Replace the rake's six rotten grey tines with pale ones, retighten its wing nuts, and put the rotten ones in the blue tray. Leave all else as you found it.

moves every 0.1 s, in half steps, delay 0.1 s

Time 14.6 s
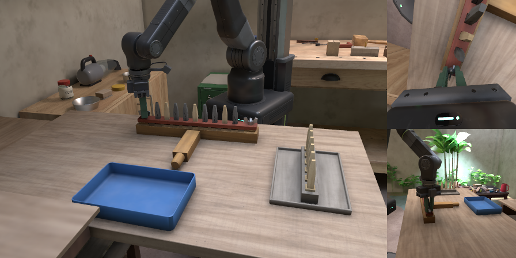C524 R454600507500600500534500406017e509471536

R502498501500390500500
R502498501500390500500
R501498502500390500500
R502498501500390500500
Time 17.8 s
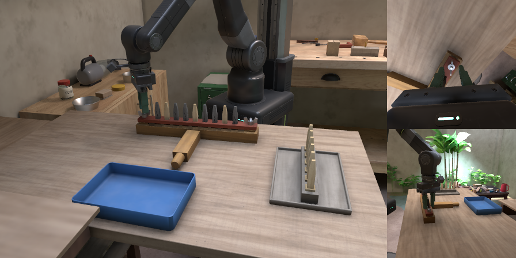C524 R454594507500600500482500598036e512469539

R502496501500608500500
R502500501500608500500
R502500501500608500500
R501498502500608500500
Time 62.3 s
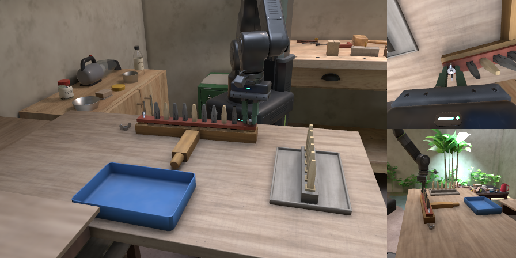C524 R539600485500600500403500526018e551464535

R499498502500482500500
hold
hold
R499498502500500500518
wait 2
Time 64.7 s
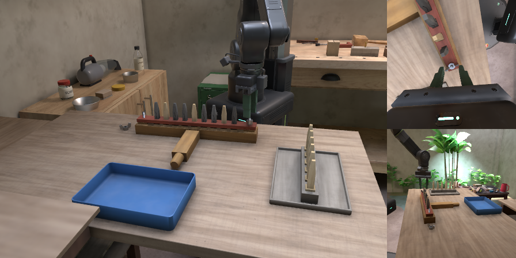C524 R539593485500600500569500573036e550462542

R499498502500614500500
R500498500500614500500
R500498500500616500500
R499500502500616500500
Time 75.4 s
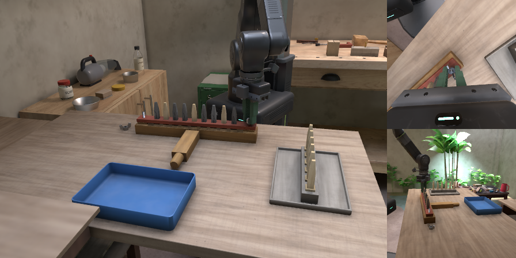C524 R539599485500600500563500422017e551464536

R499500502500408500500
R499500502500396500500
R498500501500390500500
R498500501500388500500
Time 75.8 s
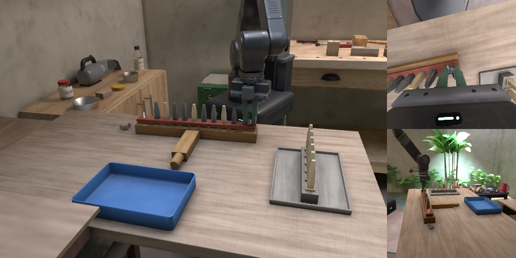C524 R539599485500600500598500482017e551464536

R498500501500388500500
R498500501500388500500
R498500501500388500500
R498500501500388500500
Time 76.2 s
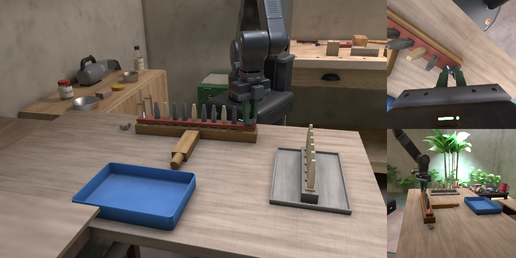C524 R539599485500600500579500561017e551464536

R498500501500388500500
R498500501500386500500
R498500501500386500500
R498500499499388502500
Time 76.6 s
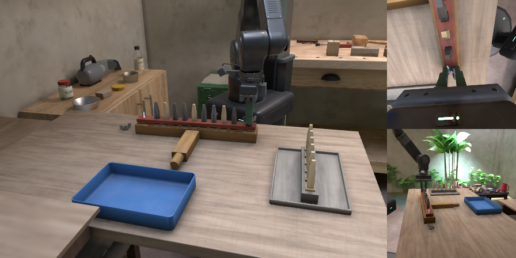C524 R539599485500600500507500600017e551464536

R498500499499388502500
R498500499500388500500
R498500499500388500500
R498500499499390502500
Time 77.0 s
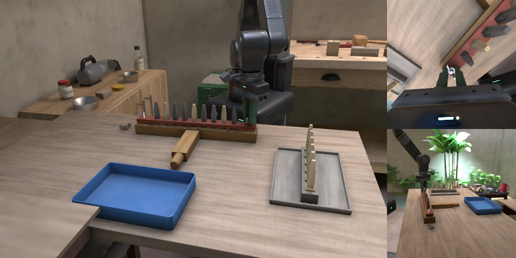C524 R539599485500600500431500573017e551464536

R498500501499402502500
R498500501500420500500
R498500501500452500500
hold
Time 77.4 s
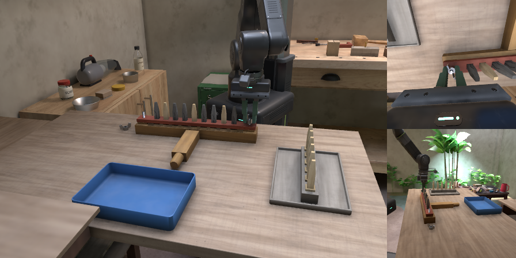C524 R539599485500600500401500515017e551464536

hold
hold
R499500502500500500519
hold
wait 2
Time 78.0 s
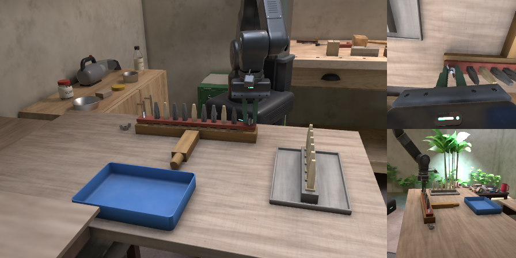C524 R539599485500600500401500512018e551464536

hold
hold
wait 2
R500480500500518500500
R500464500500540500500
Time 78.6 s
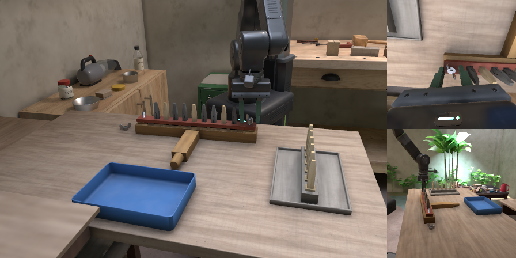C524 R539599485500600500401500513036e551463537

R499466502500572500500
R497478503500600500500
R498488501500612500500
R499494502500614500500
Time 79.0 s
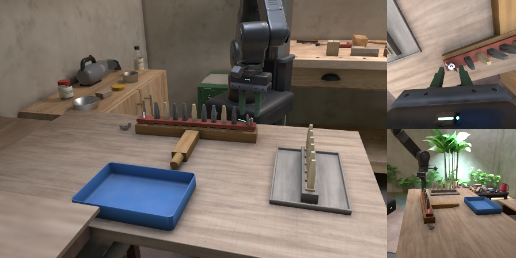C524 R538592485500600500426500567036e550462542

R499498502500616500500
R499500502500616500500
R500500500500616500500
R500500500500616500500
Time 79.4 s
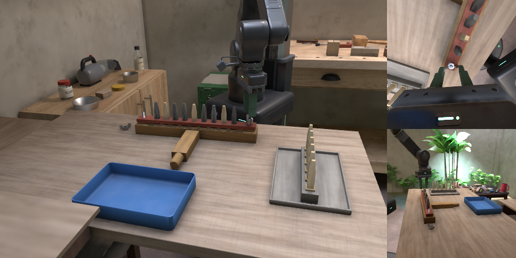C524 R538592485500600500502500600036e550462543

R499500502500616500500
R499500502500616500500
R499500502500616500500
R500500500500616500500
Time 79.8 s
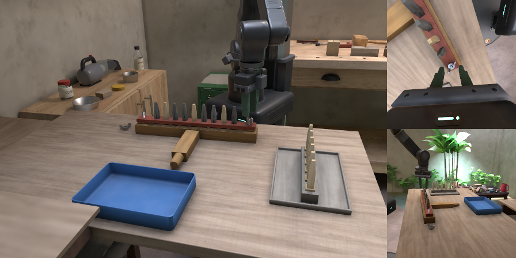C524 R539592485500600500578500563036e550462542

R499498502500616500500
R499498502500614500500
R499500502500614500500
R500500500500616500500
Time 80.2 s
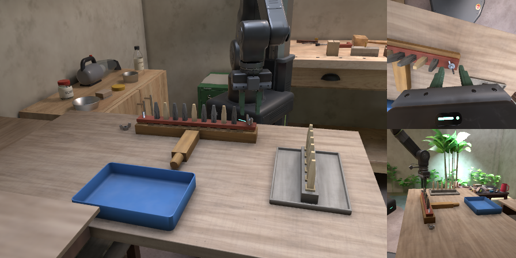C524 R539592485500600500598500482036e550462542

R500498500498616499500
R499498502498616499500
R498500501500616500500
R498500501500616500500
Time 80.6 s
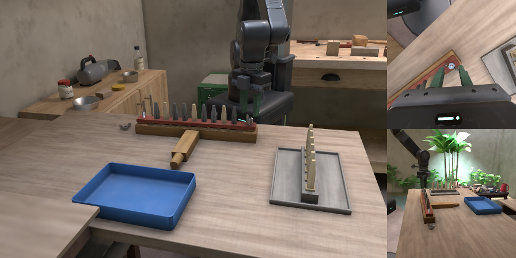C524 R539592485500600500550500414036e550462542

R499500502500616500500
R499500502498616499500
R499506502498616499500
R499516502500610500500
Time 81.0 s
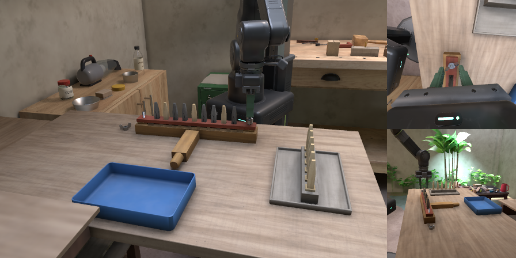C524 R538592485500600500467500406036e550462542

R500528500500584500500
R500536500500554500500
R499524502500528500500
hold
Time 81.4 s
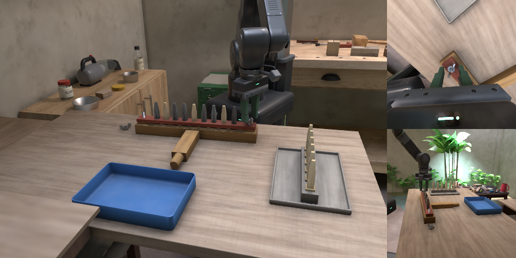C524 R539599485500600501422500437036e551464536

hold
hold
R499500502498500499464
hold
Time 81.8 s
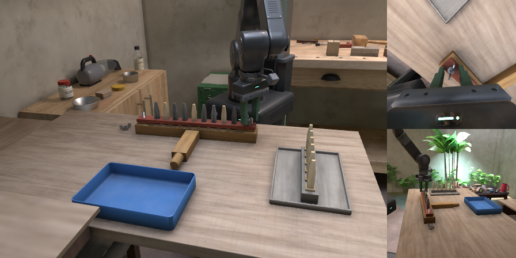C524 R539599485500600500421500438036e551464536

R499500502500500500500
hold
hold
hold
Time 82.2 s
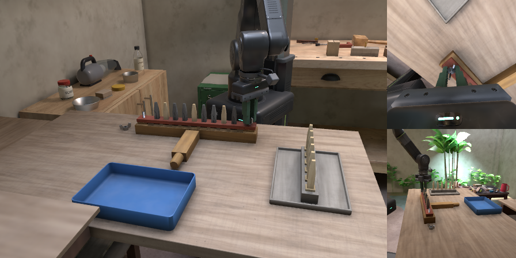C524 R539599485500600500421500439017e551464536

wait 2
R500498500500466500500
R500498500500430500500
R500498500500404500500
R500498500500390500500
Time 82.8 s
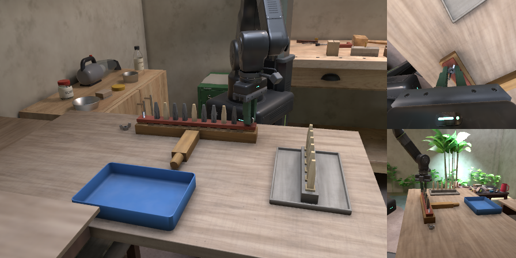C524 R538599485500600500446500416017e551464536

R500498500500384500500
R500498500500384500500
R500498500500384500500
R500498500500382500500
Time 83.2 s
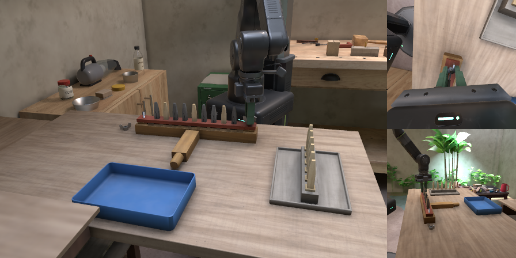C524 R538599485500600500528500404017e551464536

R500498500500382500500
R499498502500382500500
R499498502500382500500
R499498502500384500500
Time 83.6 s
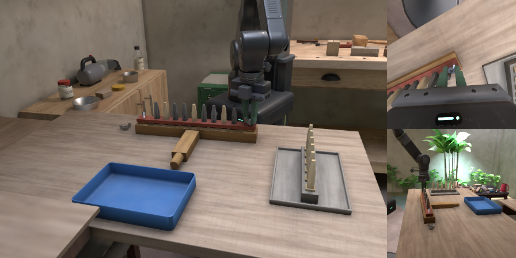C524 R539599485500600500592500461017e551464536

R499498502500384500500
R499498502500382500500
R499498502499382502500
R499498502499384502500
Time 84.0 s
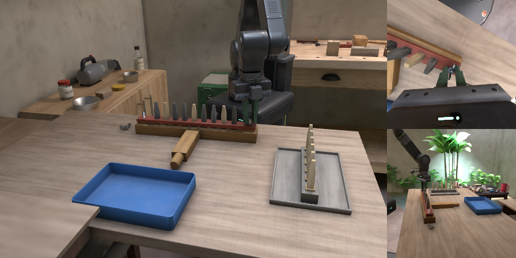C524 R539599485500600500589500545017e551464536

R499498502500384500500
R499498502500382500500
R499498502500382500500
R499498502500384500500
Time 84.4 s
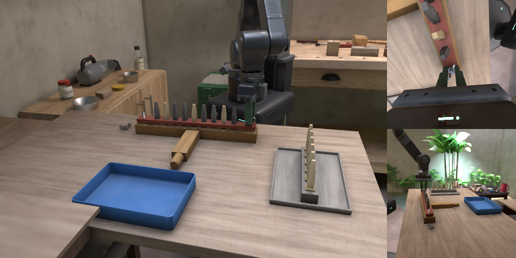C524 R539599485500600500523500597017e551464536

R499498502500384500500
R498498501500384500500
R498498501500396500500
R499498502500416500500
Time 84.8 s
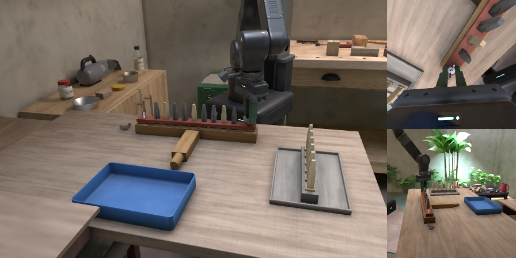C524 R539599485500600500441500581017e551464536

R499494502498452499500
R499492502498484499500
R499494502500498500500
hold
